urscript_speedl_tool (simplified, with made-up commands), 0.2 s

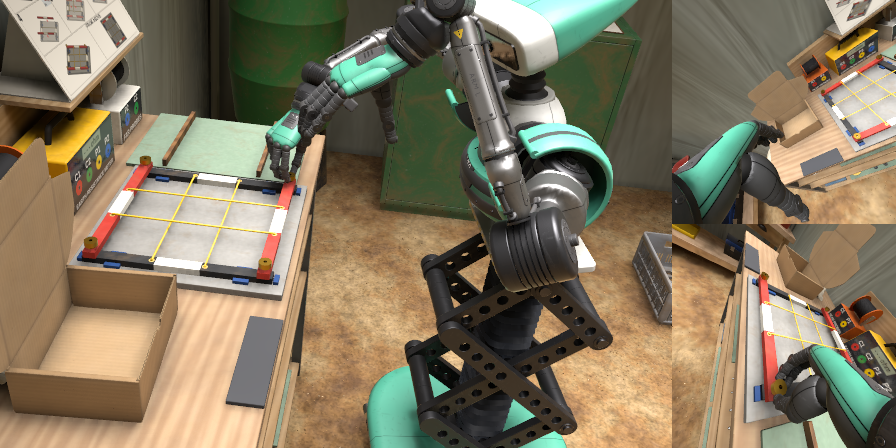R -34 779 1370, 0 100 1, -60 0 -80, 15, tips 13 32 124, 24 63 125, 6 60 124, -9 40 59, -21 40 53. L 58 433 885, 0 100 0, 100 0 6, 96, tips 15 12 123, 21 -106 124, 4 -106 125, -13 -107 122, -28 -104 102. Base. Camera 1701, 5 55 83, 100 -9 0

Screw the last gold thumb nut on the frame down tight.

right: speedl(in_tool([0.002, 0.003, 0.004, 0.01, 0.02, 1.52]), a=5)
right: rq_move(255)
right: set_thumb([0.000, -0.022, 0.011])
right: set_index([0.004, 0.015, 0.006])
right: set_middle([-0.004, 0.011, 0.006])
right: set_ring([0.000, 0.005, -0.013])
right: set_little([-0.001, 0.004, -0.007])
left: speedl(in_tool([0.000, 0.000, 0.000, 0.00, 0.00, 0.00]), a=5)
left: rq_move(0)
left: set_thumb([0.000, 0.000, 0.000])
left: set_index([0.000, 0.000, 0.000])
left: set_middle([0.000, 0.000, 0.000])
left: set_ring([0.000, 0.000, 0.000])
left: set_little([0.000, 0.000, 0.000])
set_base([0.000, 0.000, 0.00])
